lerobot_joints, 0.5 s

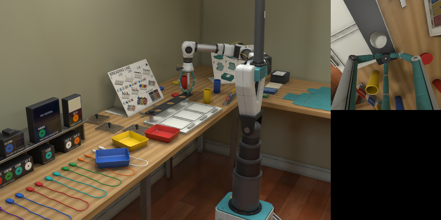R joints 90 55 -82 91 -92 95 -90, 552 -271 938, -1 0 -100, 58 -81 0, 25, tips 0 -18 198, 17 10 199, -15 10 199. Torso joints 322. Base. Camera -685 2014 1794, 49 -80 -35, -85 -53 0
{"j1.pos": 90.3, "j2.pos": 55.3, "j3.pos": -82.4, "j4.pos": 91.1, "j5.pos": -91.8, "j6.pos": 95.4, "j7.pos": -90.0, "grip.pos": 14, "thumb_x.pos": 0.0, "thumb_y.pos": -18.4, "thumb_z.pos": 198.2, "index_x.pos": 16.7, "index_y.pos": 10.5, "index_z.pos": 198.9, "middle_x.pos": -15.4, "middle_y.pos": 9.5, "middle_z.pos": 198.8, "t1.pos": 322.3, "forward.pos": 0.0, "left.pos": 0.0, "turn_left.pos": 0.0}

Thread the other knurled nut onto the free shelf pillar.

{"j1.pos": 90.6, "j2.pos": 55.2, "j3.pos": -83.1, "j4.pos": 90.9, "j5.pos": -91.4, "j6.pos": 95.0, "j7.pos": -76.7, "grip.pos": 5, "thumb_x.pos": 0.0, "thumb_y.pos": 7.8, "thumb_z.pos": 188.6, "index_x.pos": -18.3, "index_y.pos": -10.5, "index_z.pos": 181.4, "middle_x.pos": 18.8, "middle_y.pos": -10.9, "middle_z.pos": 181.5, "t1.pos": 323.4, "forward.pos": 0.0, "left.pos": -0.1, "turn_left.pos": 0.0}
